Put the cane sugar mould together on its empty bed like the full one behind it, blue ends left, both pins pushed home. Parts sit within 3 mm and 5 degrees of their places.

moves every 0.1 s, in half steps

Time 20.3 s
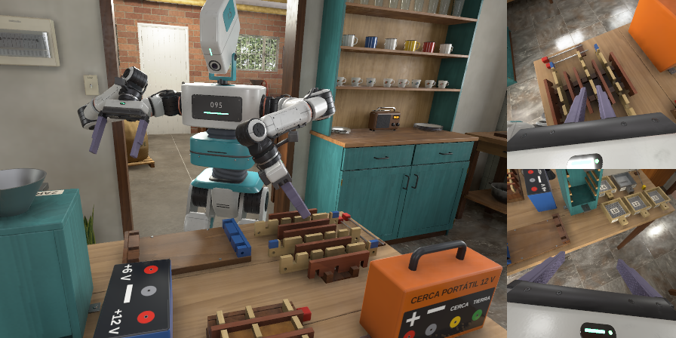C518 R394567478488582444402500521128e346550547 L539593441558581506510500400025e551525491

L520518492497466501500
L519526493497470501500
L516532494500474500500
L511534495500484500500
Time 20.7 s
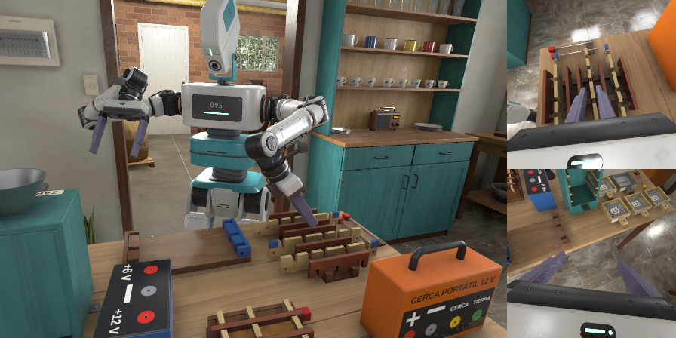C518 R394567478488582444402500521128e346550547 L542599439555582518532500405025e546530489

L504532498500494500500
L500520500
hold
hold
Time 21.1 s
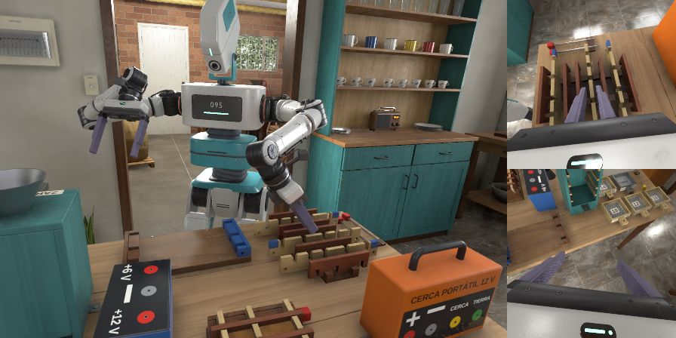C518 R394567478488582444402500521128e346550547 L542603439555582519533500406025e545533488

hold
hold
L509512504
L519526508
L527538511
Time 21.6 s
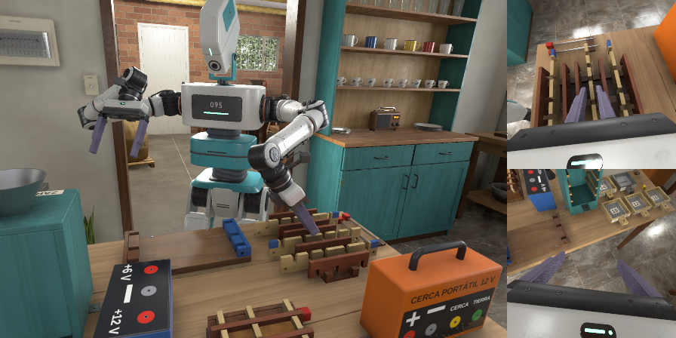C518 R394567478488582444402500521128e346550547 L545606440555582519533500406025e547534489

L528544509
L525538509
L517526507
L509512504
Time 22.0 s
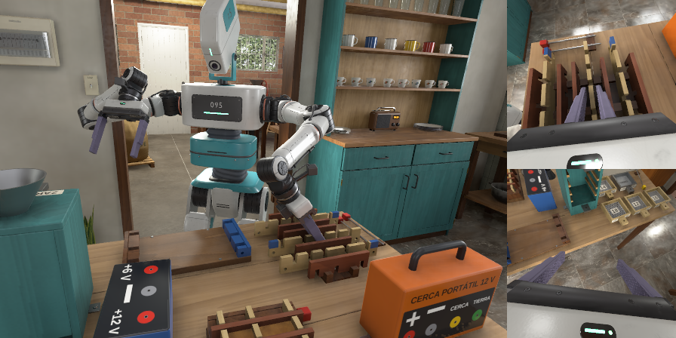C518 R394567478488582444402500521128e346550547 L550614442555582519533500406025e551537490

L502504501
hold
L500500500500500500476
hold
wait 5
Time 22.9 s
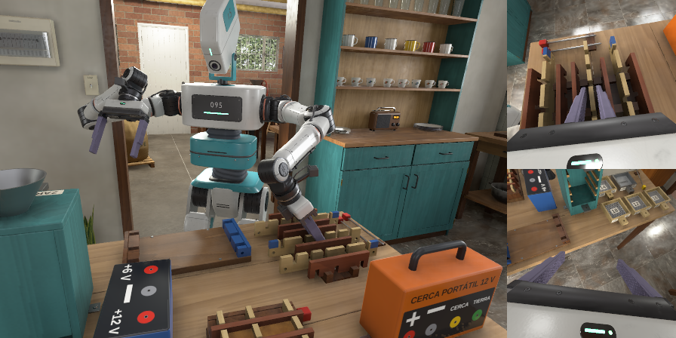C518 R394567478488582444402500521128e346550547 L550614442555582519533500406025e552537490

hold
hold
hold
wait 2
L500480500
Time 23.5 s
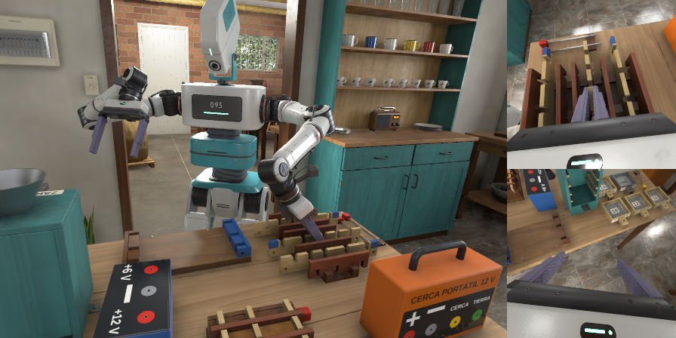C518 R394567478488582444402500521128e346550547 L550614442555582519533500406010e552537490

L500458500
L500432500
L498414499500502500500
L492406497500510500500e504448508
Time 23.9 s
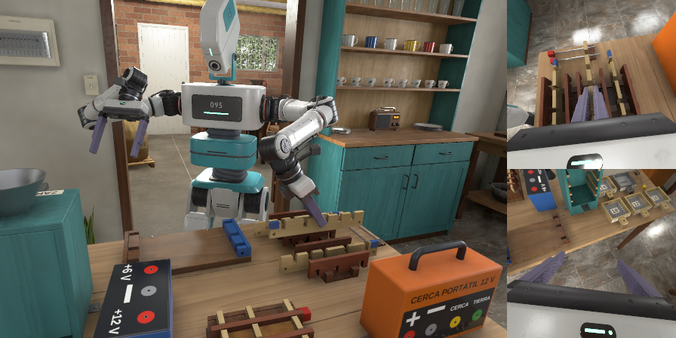C518 R394567477488582444402500521128e346550547 L550598442555582517531499405010e554530491

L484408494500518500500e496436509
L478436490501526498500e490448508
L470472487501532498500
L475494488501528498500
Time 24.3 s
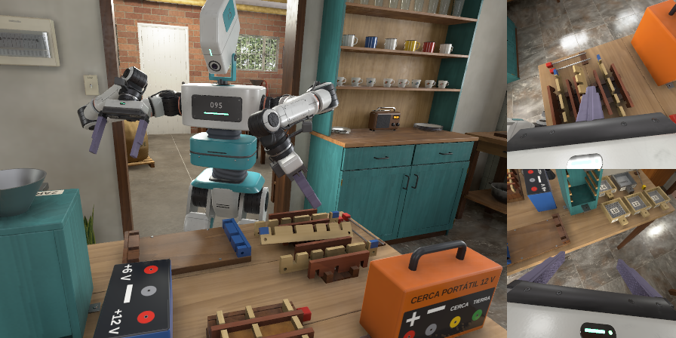C518 R394567478488582444402500521128e346550547 L544586439558582506510500401000e553520493

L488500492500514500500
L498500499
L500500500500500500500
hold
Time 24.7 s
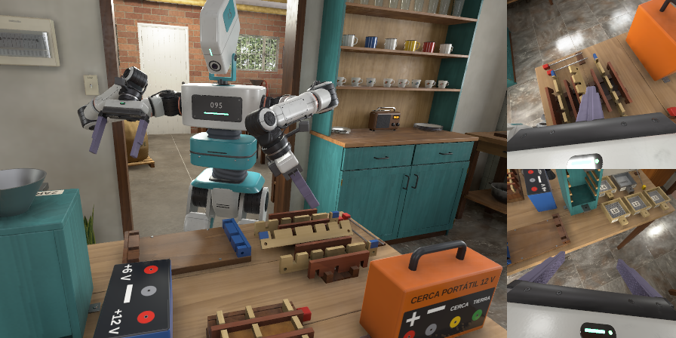C518 R394567478488582444402500521128e346550547 L543586439558581503507499400000e553519493

hold
L493506503495498504500
L483510503488498507510
L474512507483496508508
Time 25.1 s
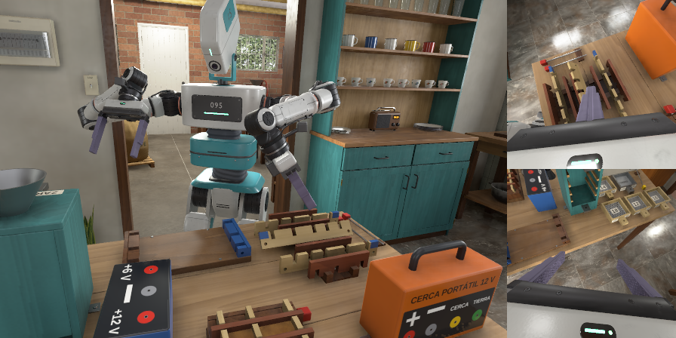C518 R394567478488582444402500521128e346550547 L541588439555583499508494401000e554519493

L466516508478494512512
L459520507474494514500
L457522507473494515512
L456522509473492515500
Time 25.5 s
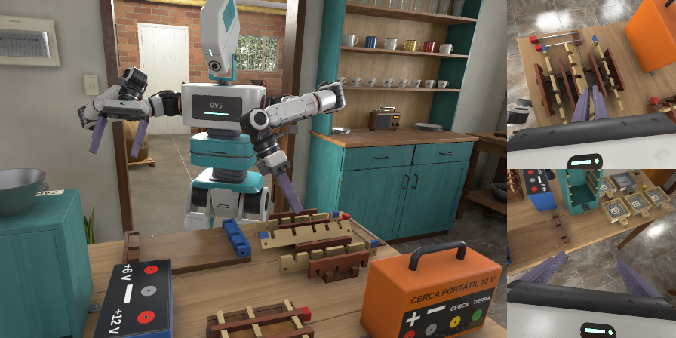C518 R394567478488582444402500521128e346550547 L532592441547587484514475404018e559520495

L454522510473494515514
L458520508479496513500e520546499
L469514506483498510500e525594495
L474512502484498509500e516620494
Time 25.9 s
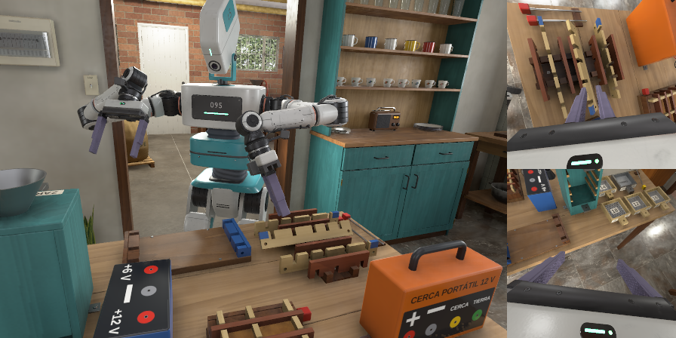C518 R394567477488582444402500521128e346550547 L523596443539587471520461410023e564530495

L481510504484494509504e502628501
L479512505482494509500e494622508
L477516506480494508500e487608513
L482522505487496506500e485580512
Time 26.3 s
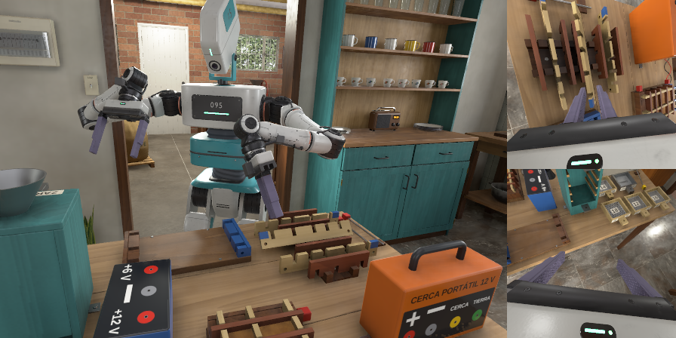C518 R394567478488582444402500521128e346550547 L518599444535585461527451417027e563557497

L489522502493498503500e492546509
L494514501e497520505
hold
L500500500500500500500
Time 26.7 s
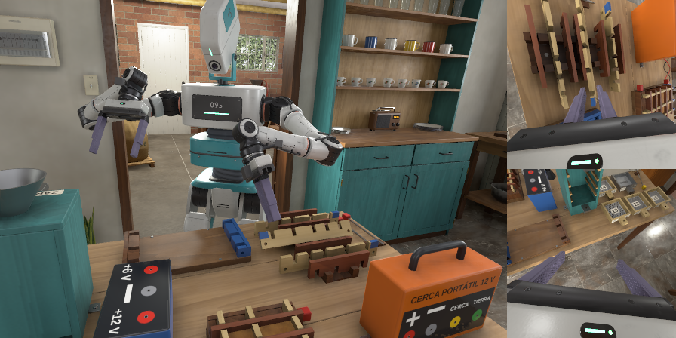C518 R394567478488582444402500521128e346550547 L517601444534585459528450418027e562563498

hold
hold
L506514494499502504500
L513526485499504509500
L516536480
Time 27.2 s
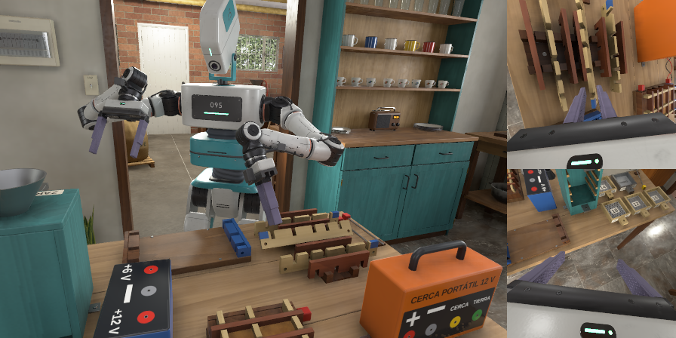C518 R394567478488582444402500521128e346550547 L519604442531586459528450418027e565564500

L516540480499502504500
L514536483
L509526487
L504514493
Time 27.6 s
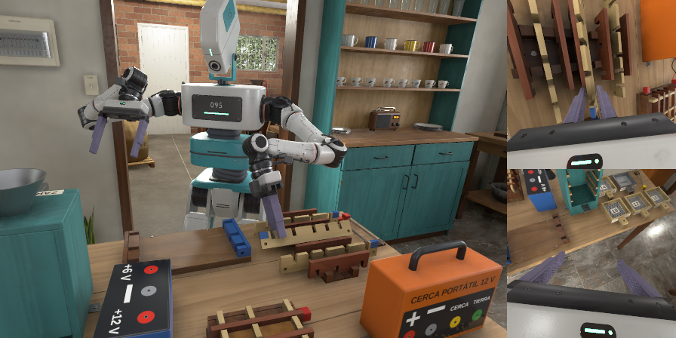C518 R394567478488582444402500521128e346550547 L522612439529586458529451418027e567566502

hold
L500500500
L500500500500500500473
hold
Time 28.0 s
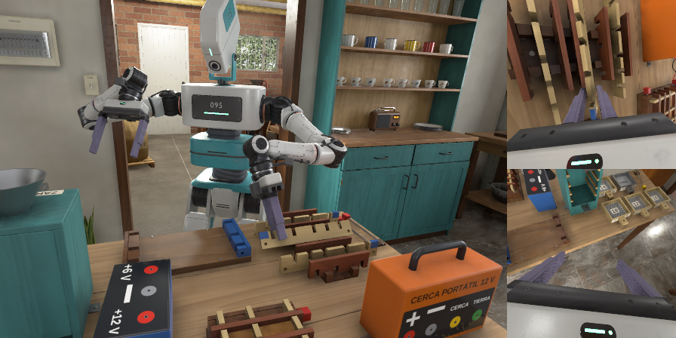C518 R394567478488582444402500521128e346550547 L522612438529586458529451418027e568566503

hold
hold
hold
hold
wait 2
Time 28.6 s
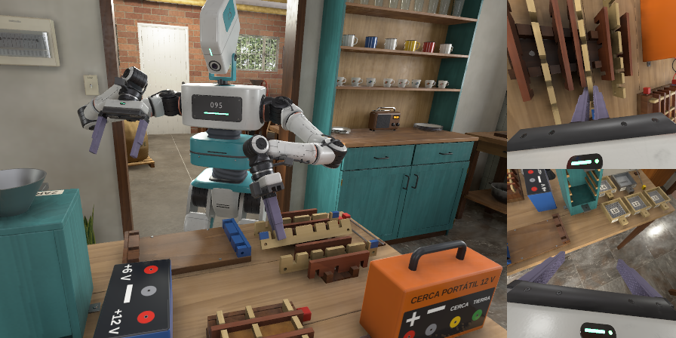C518 R394567478488582444402500521128e346550547 L522612438529586458529451418010e568566503

L500484500
L500466500
L500448500502500501500
L500442500504500501500
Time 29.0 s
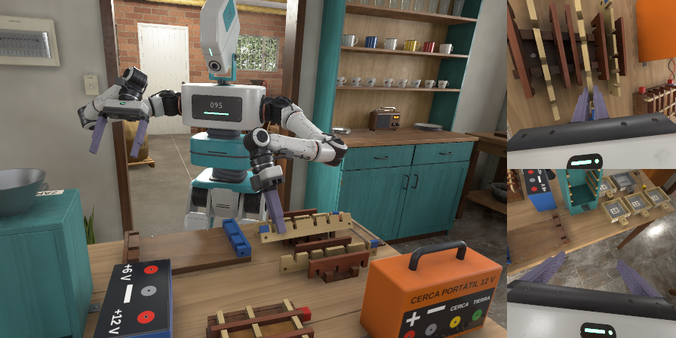C518 R394567478488582444402500521128e346550547 L522605438528587459529451418010e567563502

L500448500515500503500
L500458500524500507500
L500464500529500507500
L501468503530500508500e478462478
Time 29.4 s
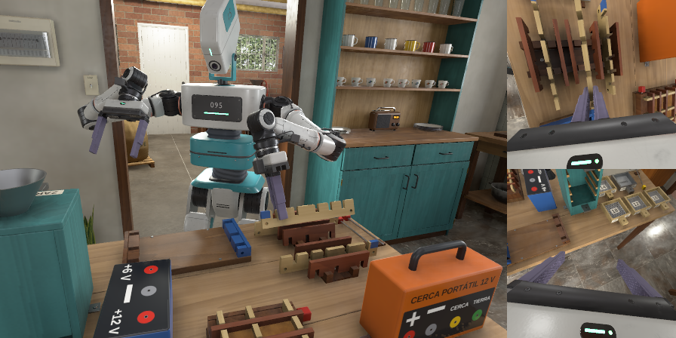C518 R394567478488582444402500521128e346550547 L522595438524593473531467411010e563558497

L498470503530500508500e480456479
L499470502529500507500e482446481
L499472502526502508500e482448483
L500474500522502507500e485450487
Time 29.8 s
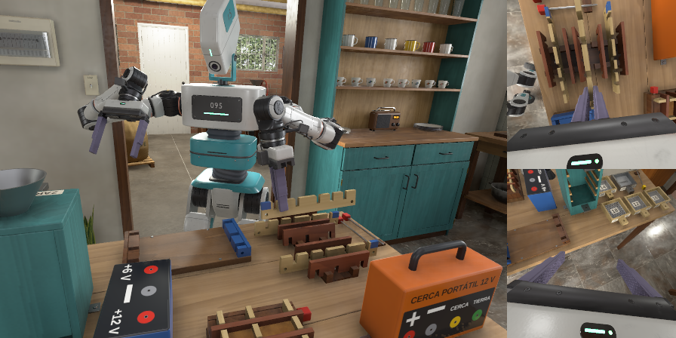C518 R394567478488582444402500521128e346550547 L522589439518598495532490406010e559547493

L502482501517500504500e487460491
L500486500511500502500e489478495
L499492502506500502500e493486496
Re500504500 Le498494499
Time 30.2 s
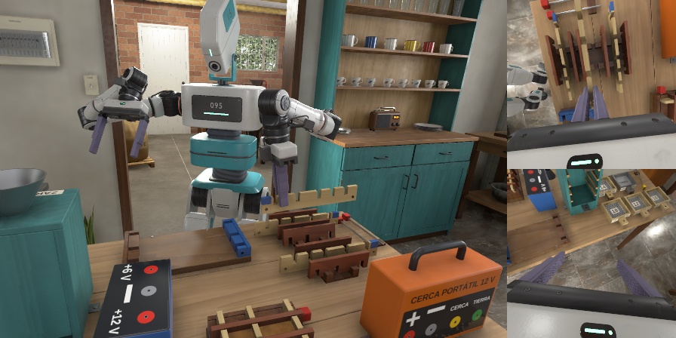C518 R394567478488582444402500521128e346551547 L522586439515599505532500405010e557540492

hold
hold
hold
hold
